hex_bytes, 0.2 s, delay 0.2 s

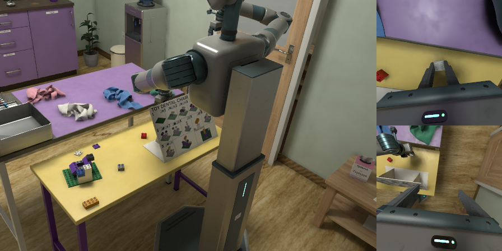R 231 669 1893, 0 100 0, 72 0 69, 128. L -59 1109 1804, 0 100 0, 47 0 88, 30. Base. Camera 1134, 5 54 84, 100 -9 0

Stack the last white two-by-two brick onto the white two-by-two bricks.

8008008008008008000007F86186FB8087F6872FFF800800800
